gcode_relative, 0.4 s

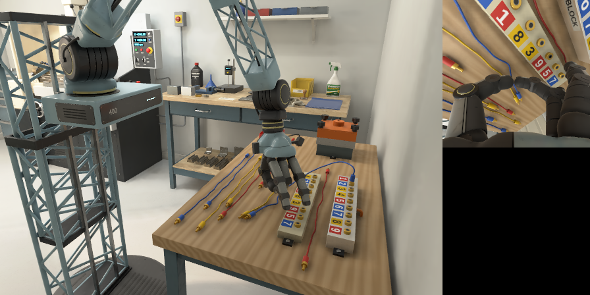R 662 13 930, 14 -16 -98, 64 -74 21, 1, tips 0 -17 157, 30 101 173, 0 7 159, -30 101 173. Base. Camera 775 -762 1350, -32 88 -35, 94 34 0

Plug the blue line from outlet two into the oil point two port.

G91 G1 X-16.2 Y-28.3 Z-3.1 A3.7 B-5.5 C10.6 S19.1
M100 (thumb) 0.0 -3.5 1.0
M100 (index) 0.0 16.3 -11.6
M100 (middle) 0.0 10.1 0.4
M100 (ring) 0.0 16.2 -12.4
